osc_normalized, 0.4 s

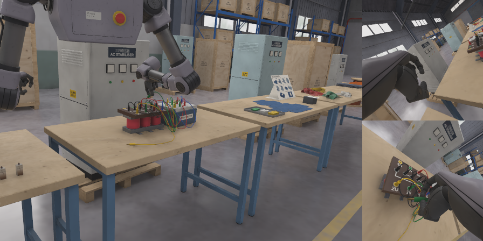R 387 -443 247, -1 -23 -97, 96 -27 6, 0, tips 13 35 108, 22 54 109, 5 45 62, -12 43 56, -28 40 50. L 510 173 283, 43 -43 -80, -62 51 -60, 10, tips 15 -29 108, 22 -64 109, 5 -44 74, -11 -40 66, -27 -37 60. Base. Camera -1069 351 552, 79 -55 -26, -56 -83 7

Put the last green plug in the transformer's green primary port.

[0.543, -0.039, 0.196, -0.484, -0.018, -0.120, 0.99, 0.000, 0.000, 0.000, 0.000, 0.000, 0.000, 0.000, 0.000, 0.000, 0.000, 0.000, 0.000, 0.000, 0.000, 0.000, 0.000, 0.000, 0.000, 0.000, 0.000, 0.000, 0.79, 0.000, 0.000, 0.000, 0.000, 0.000, 0.000, 0.000, 0.000, 0.000, 0.000, 0.000, 0.000, 0.000, 0.000, 0.000, 0.000, 0.000, 0.000]
